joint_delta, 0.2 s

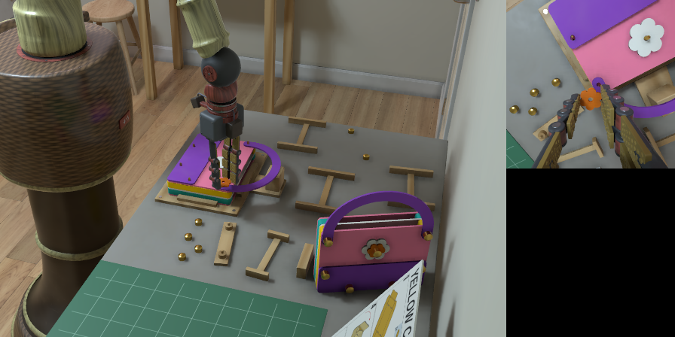R joints 17 23 44 90 -1 23 10, 521 -154 101, -1 0 -100, 45 89 -1, 31. Torso joints 357. Base. Camera 926 -1307 973, -23 79 -57, 96 28 0

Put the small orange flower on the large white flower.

R454475513533512483550497 B500500500
